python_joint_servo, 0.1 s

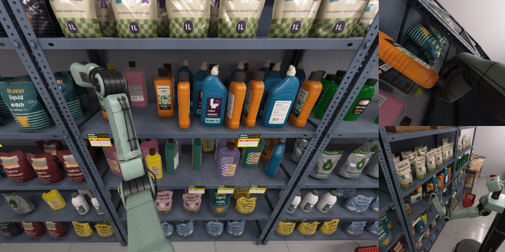R joints -25 64 96 21 -70 -98, 773 384 1376, 99 14 4, -14 99 0, 36, tips 21 29 148, 31 84 150, 9 84 149, -13 51 67. Torso joints 509. Base. Head 0 31. Camera 121 1 1512, 85 0 -52, 0 -100 0
arm.servo_j([-0.445, 1.113, 1.684, 0.367, -1.214, -1.718])
arm.gripper.move(0.036)
arm.move_thumb(0.021, 0.029, 0.148)
arm.move_index(0.031, 0.084, 0.150)
arm.move_middle(0.009, 0.084, 0.149)
arm.move_ring(-0.013, 0.051, 0.067)
torso.move(0.509)
base.move(0.000, 0.000, 0.000)
head.move(0.000, 0.550)

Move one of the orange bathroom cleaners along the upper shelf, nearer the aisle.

arm.servo_j([-0.467, 1.071, 1.860, 0.321, -1.338, -1.662])
arm.gripper.move(0.021)
arm.move_thumb(0.021, 0.057, 0.140)
arm.move_index(0.029, 0.069, 0.146)
arm.move_middle(0.008, 0.070, 0.145)
